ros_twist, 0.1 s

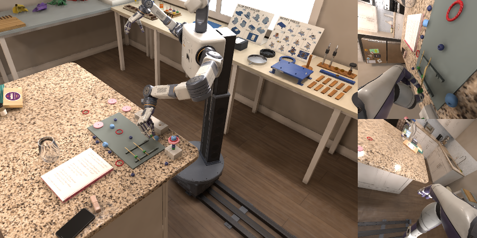R 338 -525 261, 0 0 -100, 100 0 0, 96, tips 15 -12 123, 21 106 124, 4 106 125, -13 107 122, -28 104 102. L 466 404 77, -27 57 -78, -92 -38 4, 4, tips 15 -32 124, 16 -59 125, 6 -44 67, -10 -41 60, -21 -40 54. Base. Camera 717 1505 1072, -27 -74 -62, -95 32 3

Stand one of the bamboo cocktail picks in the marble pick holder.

right_twist: {linear: {x: 0.000, y: 0.000, z: 0.000}, angular: {x: 0.00, y: 0.00, z: 0.00}}
right_gripper: {position: 0.096}
right_thumb: {thumb_x: 0.000, thumb_y: 0.000, thumb_z: 0.000}
right_index: {index_x: 0.000, index_y: 0.000, index_z: 0.000}
right_middle: {middle_x: 0.000, middle_y: 0.000, middle_z: 0.000}
right_ring: {ring_x: 0.000, ring_y: 0.000, ring_z: 0.000}
right_little: {little_x: 0.000, little_y: 0.000, little_z: 0.000}
left_twist: {linear: {x: -0.002, y: -0.116, z: 0.054}, angular: {x: -0.70, y: -0.11, z: -0.17}}
left_gripper: {position: 0.000}
left_thumb: {thumb_x: 0.000, thumb_y: 0.000, thumb_z: 0.000}
left_index: {index_x: 0.000, index_y: 0.000, index_z: 0.000}
left_middle: {middle_x: 0.000, middle_y: 0.000, middle_z: 0.000}
left_ring: {ring_x: 0.000, ring_y: 0.000, ring_z: 0.000}
left_little: {little_x: 0.000, little_y: 0.000, little_z: 0.000}
cmd_vel: {linear: {x: 0.000, y: 0.000}, angular: {z: 0.00}}
